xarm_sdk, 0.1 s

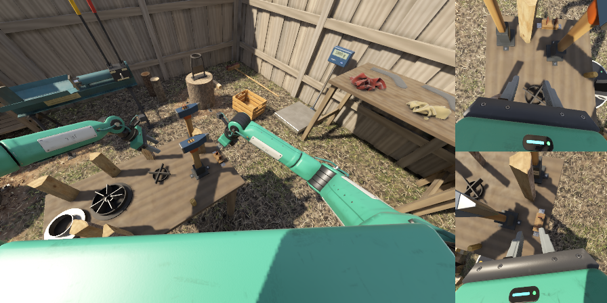R 622 11 187, 24 38 -89, 80 -59 -3, 34. L 616 332 196, 17 -47 -87, -94 -35 0, 52. Base. Camera 130 -1 786, 60 -3 -80, -4 -100 0
right.set_servo_cartesian([621.7, 11.2, 187.3, -177.9, -26.6, 52.6])
right.set_gripper_position(262)
left.set_servo_cartesian([616.1, 332.4, 195.7, 179.9, -29.8, -69.4])
left.set_gripper_position(401)
base.move(0.0, 0.0, 0.0)

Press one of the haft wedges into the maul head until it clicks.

right.set_servo_cartesian([629.1, 13.4, 129.1, -178.9, -25.2, 40.2])
left.set_servo_cartesian([616.0, 332.2, 195.4, 179.9, -29.8, -69.4])
